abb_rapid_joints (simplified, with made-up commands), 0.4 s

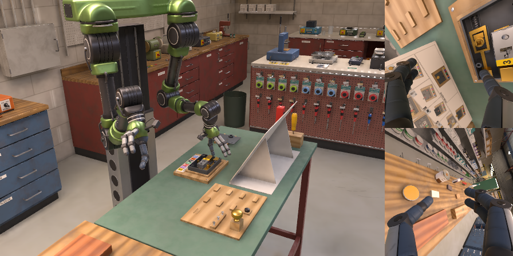R joints 15 -1 142 0 -108 41, 500 -396 1260, 69 -62 -38, 0 -52 85, 60, tips 0 -39 145, 12 38 146, -12 38 146. L joints -6 -29 128 -12 -115 -8, 301 233 978, 41 7 -91, -89 25 -38, 121, tips 0 70 145, 12 -68 147, -12 -68 147. Torso joints 796. Base. Camera 1337 -963 1760, -66 65 -38, 71 71 -3
T_ROB_R: MoveAbsJ [15.4,-1.2,142.2,0.4,-107.7,40.9], v10, fine, tool0;
T_ROB_R: g_MoveTo 60.2;
T_ROB_R: Set_thumb [0.0,-39.5,145.3];
T_ROB_R: Set_index [11.5,37.7,146.2];
T_ROB_R: Set_middle [-11.5,38.0,146.3];
T_ROB_L: MoveAbsJ [-6.2,-29.4,128.4,-12.0,-115.1,-7.9], v10, fine, tool0;
T_ROB_L: g_MoveTo 121.0;
T_ROB_L: Set_thumb [0.0,69.9,145.2];
T_ROB_L: Set_index [11.5,-68.3,146.7];
T_ROB_L: Set_middle [-11.5,-68.2,146.6];
Set_torso [795.6];
Set_base [0.0,0.0,0.0];

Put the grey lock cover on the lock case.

T_ROB_R: g_MoveTo 60.5;
T_ROB_R: Set_thumb [0.0,-40.0,145.3];
T_ROB_R: Set_index [11.5,37.9,146.1];
T_ROB_R: Set_middle [-11.5,38.8,146.8];
T_ROB_L: MoveAbsJ [5.3,-25.2,127.5,-26.3,-107.2,-40.7], v200, fine, tool0;
T_ROB_L: g_MoveTo 122.1;
T_ROB_L: Set_thumb [0.0,70.3,145.1];
T_ROB_L: Set_index [11.5,-69.4,146.5];
T_ROB_L: Set_middle [-11.5,-69.3,146.5];
